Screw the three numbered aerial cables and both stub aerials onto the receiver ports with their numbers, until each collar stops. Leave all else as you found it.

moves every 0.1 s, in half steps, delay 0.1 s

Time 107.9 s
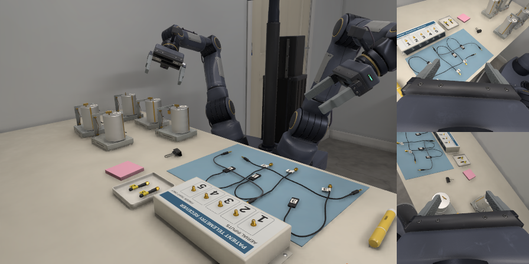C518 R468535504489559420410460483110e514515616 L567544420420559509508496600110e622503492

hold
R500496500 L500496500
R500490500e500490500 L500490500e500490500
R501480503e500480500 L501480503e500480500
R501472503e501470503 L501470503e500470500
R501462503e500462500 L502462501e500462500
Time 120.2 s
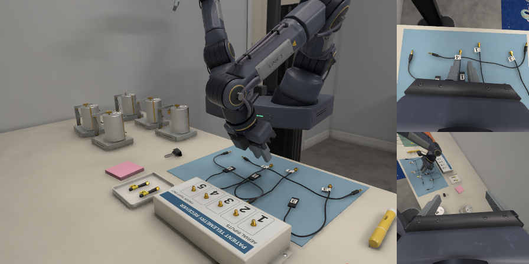C518 R468473504489559420410460483110e514453617 L539578420548578540562502422020e572489429

L526514528525494463500
L529516532513498478500
L526518533507498490500
L522514524
L515508514
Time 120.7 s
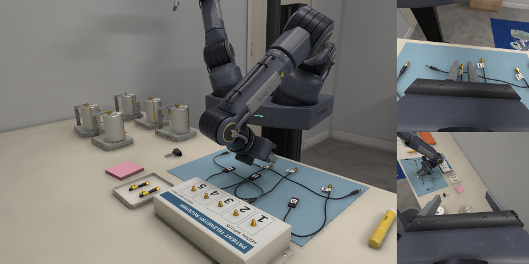C518 R468473504489559420410460483110e514453617 L546583428562558554565500424020e564502428

L509504509500500500500
hold
hold
hold
L502504501513500511500e516514490
L504508502525500521500
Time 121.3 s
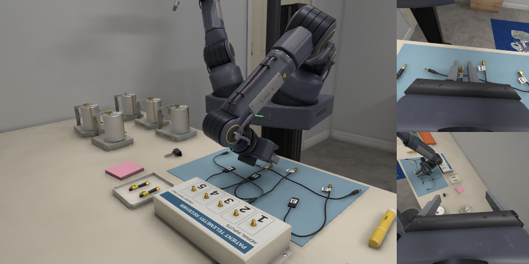C518 R468473504489559420410460483110e514453617 L547584429562558554566500424020e565502427

L504510500524500523500
L502510501516500517500
L502510501509498509500
L502510501504500502488
hold
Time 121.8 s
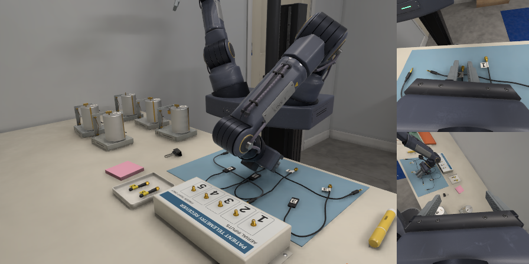C518 R468473504489559420410460483110e514453617 L547586429553556563564522427020e570506424

hold
hold
hold
hold
hold
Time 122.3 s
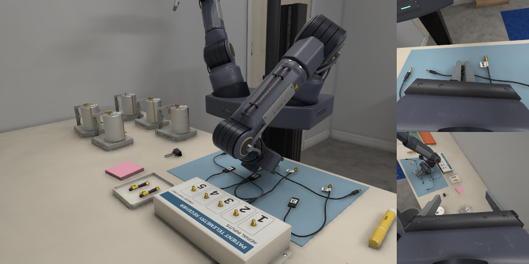C518 R468473504489559420410460483110e514453617 L548587429554556563564522426008e570507424

L501504503493500496500
L500506504487498491500
L500506504479500483500
L500506504473500478500
L501504503479500483500
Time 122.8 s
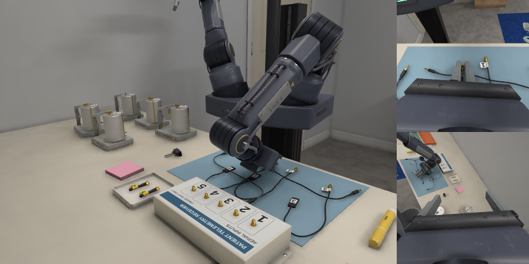C518 R468473504489559420410460483110e514453617 L547587429558557559565511425008e567506426

L501504503492500494505
hold
hold
hold
hold
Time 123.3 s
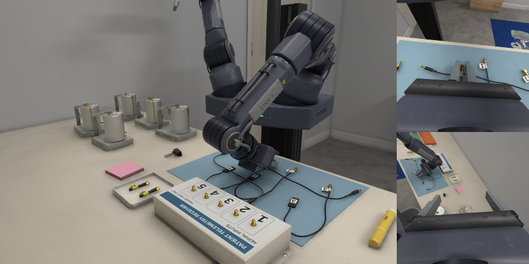C518 R468473504489559420410460483110e514453617 L547587429562557554565500424012e564505427

L501502503
L501502503499500502487
hold
hold
hold
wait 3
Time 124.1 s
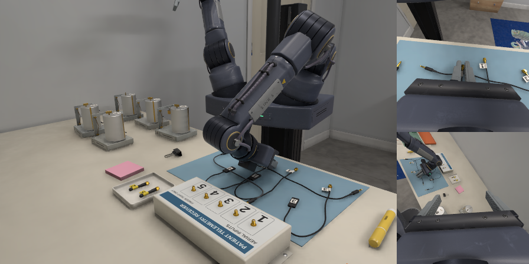C518 R468473504489559420410460483110e514453617 L547587429562557554565500424007e565504427

hold
L499496502496500505500
L497488501489500513500
L497472496480502522500
L495464491475504528500e547422508
L487462480474504534500
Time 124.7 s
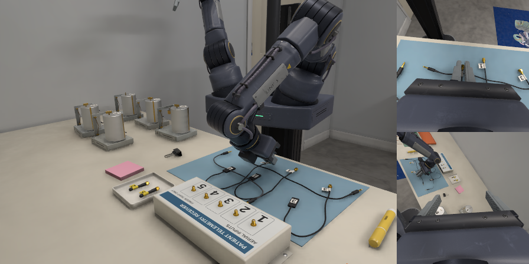C518 R468473504489559420410460483110e514453617 L547584428555569546565500424007e568497428

L479468470473506538500
L470476461472508540500
L462482455473508542500
L460486449473508540500
L461486448473510540500
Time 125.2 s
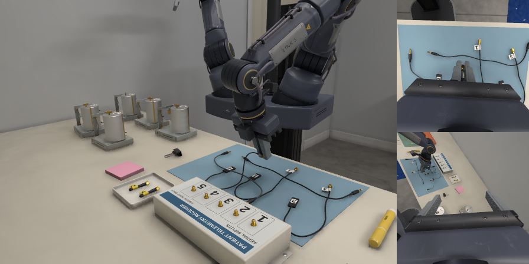C518 R468473504489559420410460483110e514453617 L539577419528593523559503419007e581479431

L459486447473510542500
L460488449474510543500
L458488448473510540500
L458488448473510540500e540496500
L457486448473510542500
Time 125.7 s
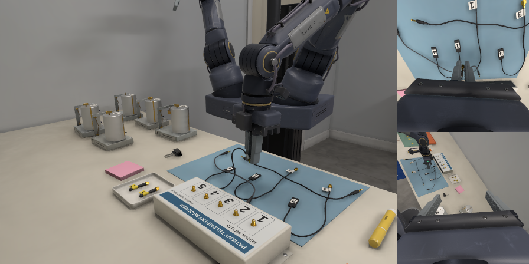C518 R468473504489559420410460483110e514453617 L526574403488599496549503413007e593473433

L459488447475508541500
L456490445477508538500
L452494448480506532500
L450498447485504526500
L450504448490502520500
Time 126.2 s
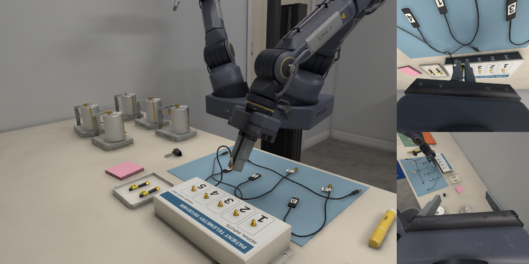C518 R468473504489559420410460483110e514453617 L515572390459589481543500410007e598476431

L448506448492500516500
L452508452494500513500
L460508463496500509500
L473510473495500506500
L485508486
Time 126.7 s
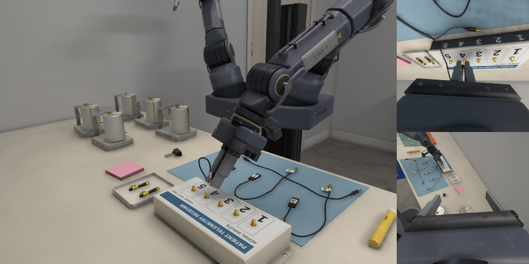C518 R468473504489559420410460483110e514453617 L503574378449583477542501409007e594487425

L495506493
hold
hold
hold
hold
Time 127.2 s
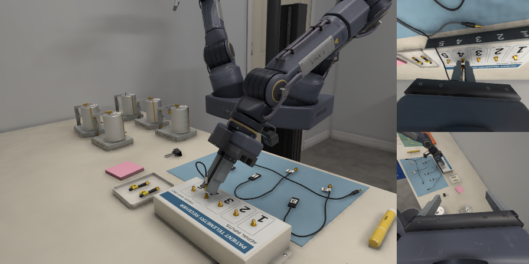C518 R468473504489559420410460483110e514453617 L501575376448582476542500409007e592490424

hold
hold
hold
hold
hold
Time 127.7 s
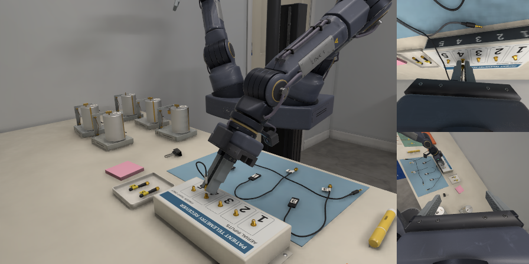C518 R468473504489559420410460483110e514453617 L501575376448582476542500409007e592490424

L501504503
L500508504
L501508503
L501506503
L502504501
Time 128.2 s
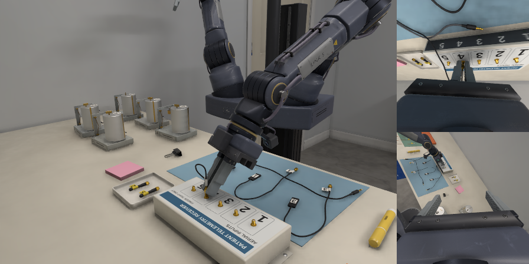C518 R468473504489559420410460483110e514453617 L501577376448582476542500409007e591490424

L501504503
hold
L501500503
hold
hold
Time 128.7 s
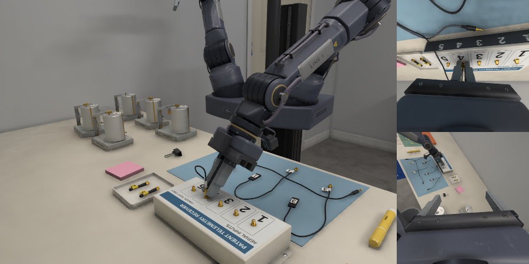C518 R468473504489559420410460483110e514453617 L501578376448582475542500409007e591491424

hold
hold
hold
L501500503500504500500
L502500501500510500500
L502500501502522501500
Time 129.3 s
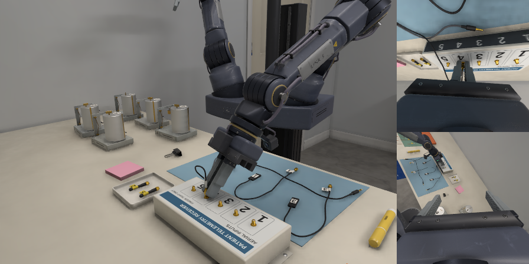C518 R468473504489559420410460483110e514453617 L501578376448582476541500409007e592491424

L502500501500536500500
L502500501500546500500
L502500501500548500500
L502500501500544500500
L502500501498538499500e490548493
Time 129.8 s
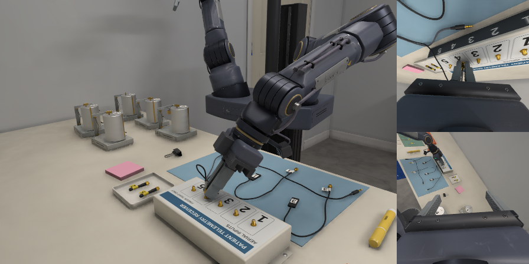C518 R468473504489559420410460483110e514453617 L501578376443582495510501400007e597505420

L502496501498524499500
L502492501
hold
hold
hold
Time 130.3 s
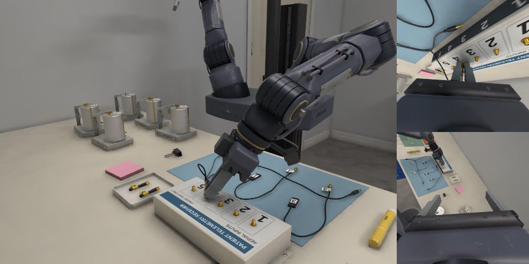C518 R468473503489559420410460483110e514453617 L501578376443582505492500400007e596511419

hold
hold
L501498503
hold
hold
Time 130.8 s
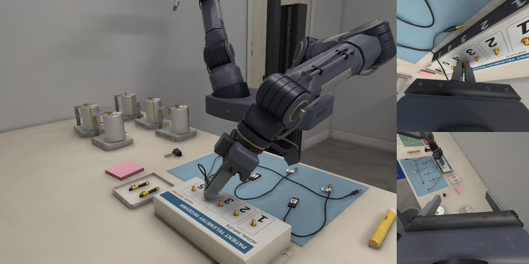C518 R468473504489559420410460483110e514453617 L501578376443582505492500400007e596511419

hold
hold
hold
hold
hold
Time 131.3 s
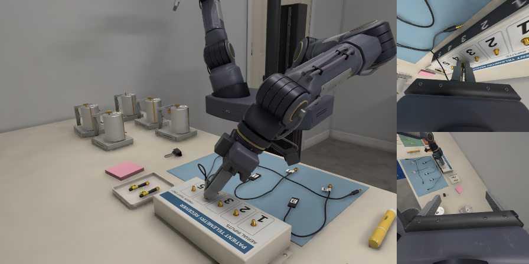C518 R468473504489559420410460483110e514453617 L501578376443582505492500400007e596511419

L501498503500500500510
L501496503500500500507
L502494501
L502492501
hold
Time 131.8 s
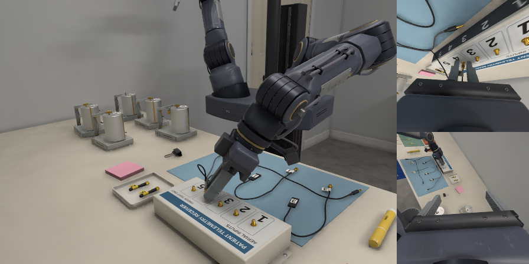C518 R468473504489559420410460483110e514453617 L501577376443582505492500400017e596511419

hold
hold
L498498499502478496500
L496498500503444490500
L492498503503422486500
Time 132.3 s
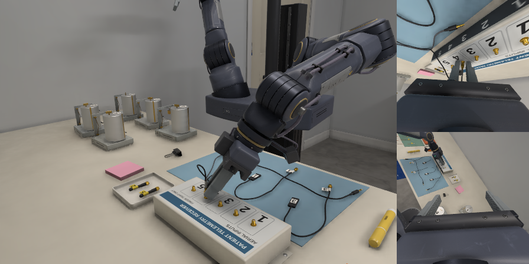C518 R468473503489559420410460483110e514453617 L501577376444583502498501400014e596509419

L496500503503416484500
L499500502507412486500
L503498499511406487500
L503498499512398488500e397464545
L503496499514396489500
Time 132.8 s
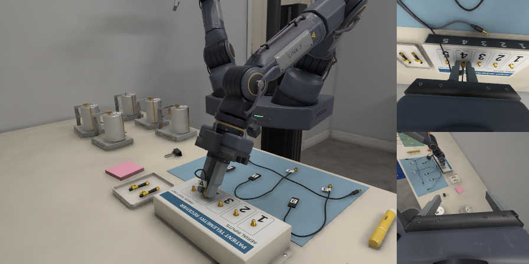C518 R468473504489559420410460483110e514453617 L500578376467590471568501427014e578486429

L504500502518398491500
L504498502519396494500
L503500504519402498493
L501498503511434501500
L501500503504470500500
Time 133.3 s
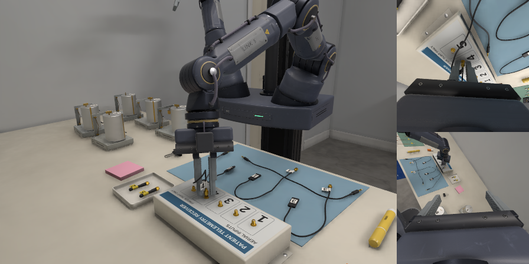C518 R468473504489559420410460483110e514453617 L500577376505596474598500519014e555493436

L504498502500494500500
L502500501500510500500
L502500501500550500500
L502500501500594500497e557482475
L500500500500618500500
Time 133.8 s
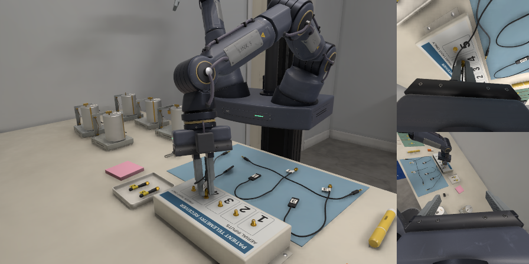C518 R468473504489559420410460483110e514453617 L500577376503597474599500511008e556492436

L500500500500618500500
L499500502500618500500
L499500502500616500500
L499500502500616500500
L499500502500614500500
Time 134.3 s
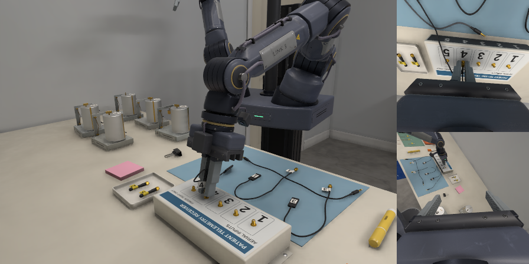C518 R468473504489559420410460483110e514453617 L500577376478597485557500418007e573493427

L501500503500580500500
L501500503500536500500
hold
hold
hold
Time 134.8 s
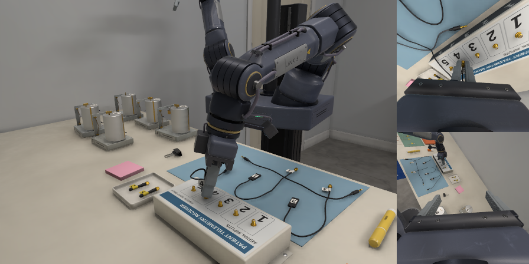C518 R468473504489559420410460483110e514453617 L500577376474597500502500400007e575502424

hold
hold
hold
hold
L501500503500504500507
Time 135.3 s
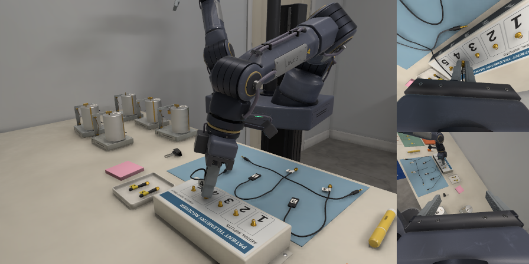C518 R468473504489559420410460483110e514453617 L500577376474597500502500400007e575501424

L501500503500506500500
L501500503500502500500
L501500503500488500500
L499500502500448500500e505482503
L500498500500408500500
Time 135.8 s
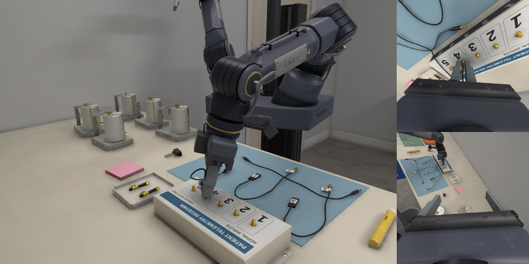C518 R468473504489559420410460483110e514453617 L500578376474597499503500400014e575501424

L503496499500390500500
L503496499498386499500
L500496500498382499500
L502498501499380502500
L504498500499380502500
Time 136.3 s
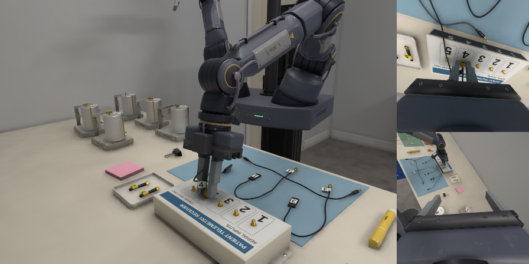C518 R468473504489559420410460483110e514453617 L500577376486597478584500446014e567491430

L504498500500382500493
L499496502500416500500
L501498503500460500500
hold
L502500501500506500500
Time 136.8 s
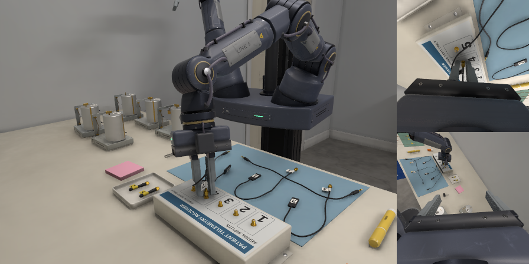C518 R468473504489559420410460483110e514453617 L500577376507597475597500525010e554493437

L502500501500546500500e529488487
L502500501500590500500
L502500501500614500497
L501500503500620500500
L501500503500618500500e563524462
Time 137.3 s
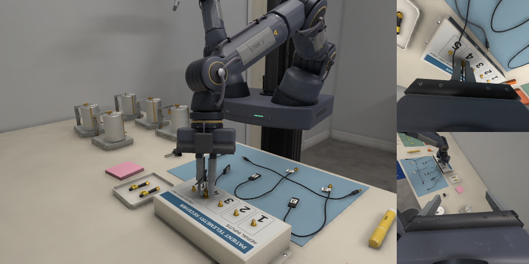C518 R468473504489559420410460483110e514453617 L500577376492597475596500470008e563490433

L501500503500618500500
L501500503500614500500
L501500503501614498506
L501500503500586500500
L501500503500544500500
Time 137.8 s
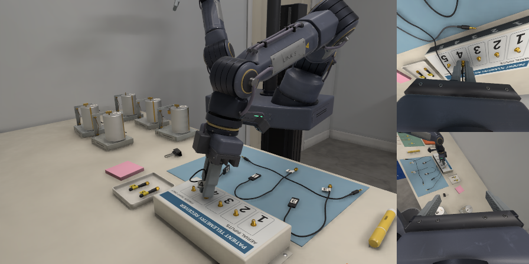C518 R468473504489559420410460483110e514453617 L500577376474597498511501401008e575501424

hold
L501500503498498499500
L500498500498464499500
L500498500500422500500
L502496501500394500500
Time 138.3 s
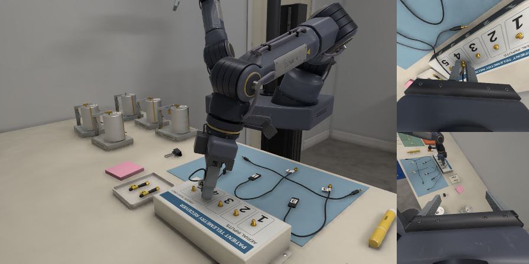C518 R468473504489559420410460483110e514453617 L500578376475597498510500400014e575500424

L502498501500388500500e472458524
L503498499500384500500
L503498499500380500500
L502496501498380499500
L502498501498380499500
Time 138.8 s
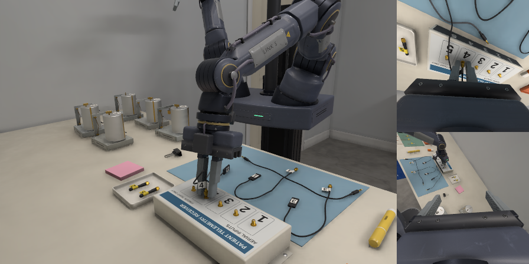C518 R468473504489559420410460483110e514453617 L500578376489597477591500458014e566490431

L502498501499400502493
L501498503499444502500
hold
L504498502500500500500
L502500501500528500500
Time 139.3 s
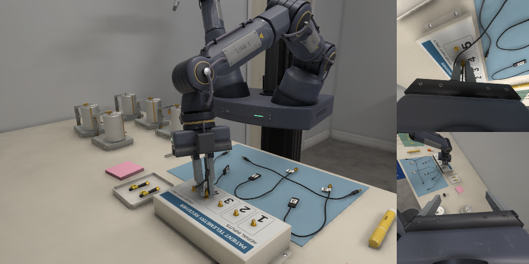C518 R468473504489559420410460483110e514453617 L500577376507597475597500526009e554493437

L502500501500574500500e544484479
L502500501500608500497
L501500503500618500500
L501500503501618498500
L501500503501616498500
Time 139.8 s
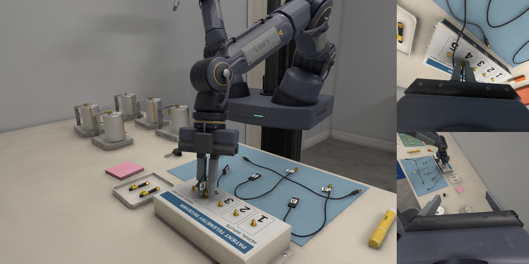C518 R468473504489559420410460483110e514453617 L500577376489596476591500458008e566490431

L501500503500618500500
L501500503500614500500e525556472
L501500503500598500506
L501500503500556500500
L501500503498520499500
